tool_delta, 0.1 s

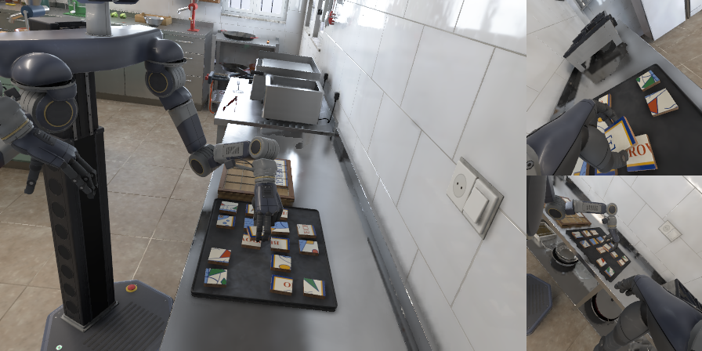R -371 441 709, 0 100 0, 97 0 26, 96, tips 15 -12 123, 21 106 124, 4 106 125, -13 107 122, -28 104 102. L 66 646 921, 0 100 -2, -21 2 98, 51, tips 16 -13 124, 24 -80 125, 7 -80 125, -10 -42 57, -21 -41 52. Base. Camera 715, 6 45 89, 99 -12 0

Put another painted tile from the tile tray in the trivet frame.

R500500500 L477547495500499478486t501486498i500507499m500508498r500498499l500500500 B500500500
